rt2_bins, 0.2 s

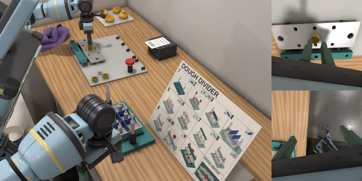R 468 -362 1058, 0 0 -100, -64 -77 0, 110. L 295 621 900, 0 0 -100, 17 -99 0, 22. Base. Camera 577 -953 1789, -2 79 -61, 100 2 -1

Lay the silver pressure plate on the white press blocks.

0 128 128 128 128 128 128 0 127 131 128 128 128 129 204 128 128 128
